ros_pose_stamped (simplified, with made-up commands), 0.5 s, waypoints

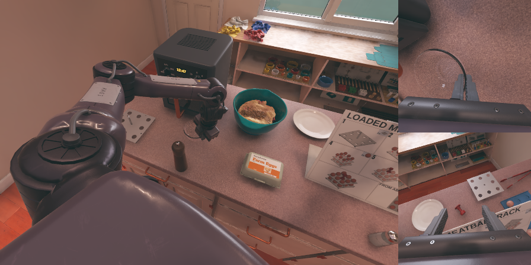R 838 -206 328, 71 2 -70, 2 -100 0, 70. L 473 371 50, 5 23 -97, -18 -95 -24, 4. Base. Head 43 52. Camera 113 54 692, 45 42 -79, 68 -73 0
right_pose: {position: {x: 0.8382, y: -0.2061, z: 0.3277}, orientation: {x: -0.922, y: -0.009, z: -0.387, w: 0.005}}
right_gripper: {position: 0.0700}
left_pose: {position: {x: 0.4731, y: 0.3712, z: 0.0495}, orientation: {x: -0.989, y: 0.092, z: -0.012, w: 0.119}}
left_gripper: {position: 0.0039}
base: {forward: 0.0000, left: 0.0000, turn_left: 0.000}
head: {pan: 0.752, tilt: 0.902}

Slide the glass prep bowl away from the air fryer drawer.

right_pose: {position: {x: 0.8386, y: -0.2070, z: 0.3273}, orientation: {x: -0.922, y: -0.009, z: -0.387, w: 0.005}}
left_pose: {position: {x: 0.4781, y: 0.2871, z: 0.0484}, orientation: {x: -0.988, y: 0.093, z: -0.013, w: 0.121}}
left_gripper: {position: 0.0000}
head: {pan: 0.750, tilt: 0.901}
